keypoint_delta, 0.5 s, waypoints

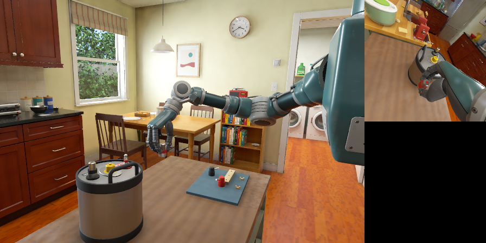R -63 247 770, 8 99 -12, -80 -1 -60, 17, tips 15 29 124, 25 61 126, 6 62 125, -10 42 56, -22 42 51. Base. Camera 1310, 0 19 98, 100 -2 0

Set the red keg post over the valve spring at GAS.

R395468460491500509530500514t502518495i498490497m500493497r499501499l501499500 B500500500
